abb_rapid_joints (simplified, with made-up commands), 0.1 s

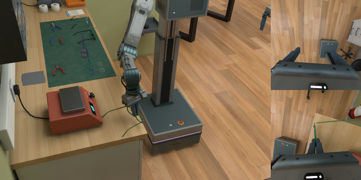R joints 39 29 67 28 -101 -32, 680 -510 49, 13 5 -99, 36 -93 0, 4. L joints -19 144 123 129 -47 26, 451 378 284, 0 0 -100, 0 -100 0, 110. Torso joints 828. Camera 1662 -838 1004, -75 25 -62, 31 95 1
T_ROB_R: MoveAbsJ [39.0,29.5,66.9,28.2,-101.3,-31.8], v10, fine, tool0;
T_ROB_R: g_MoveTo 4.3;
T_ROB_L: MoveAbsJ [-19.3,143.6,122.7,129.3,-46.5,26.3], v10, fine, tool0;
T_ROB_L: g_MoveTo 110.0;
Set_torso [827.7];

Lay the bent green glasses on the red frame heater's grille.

T_ROB_R: MoveAbsJ [41.3,34.1,69.6,32.9,-106.6,-29.0], v300, fine, tool0;
T_ROB_R: g_MoveTo 0.2;
T_ROB_L: MoveAbsJ [-19.2,143.6,122.8,129.3,-46.5,26.4], v10, fine, tool0;
